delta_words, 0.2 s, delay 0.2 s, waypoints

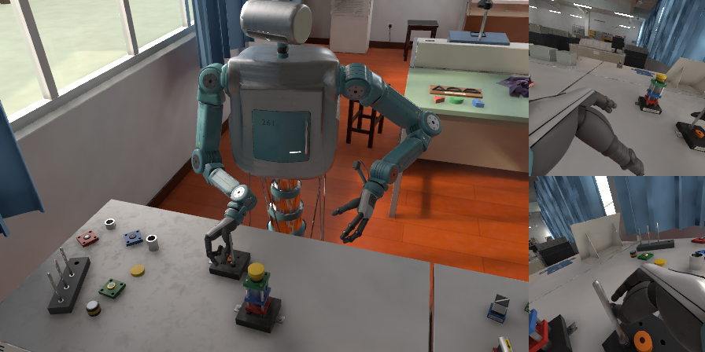R -161 898 907, 17 53 -83, -98 1 -20, 0, tips 15 40 122, 16 62 125, 6 43 74. L 201 836 987, -78 62 -8, -10 0 99, 96, tips 15 12 123, 21 -106 124, 4 -106 125. Base. Camera 1770, -2 55 84, 100 4 0

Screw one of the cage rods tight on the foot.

R right 12 away 19 tipaway 0 open 17t498480503i499501500m500501500 L right 1 up 1 tipaway 0 B500500500
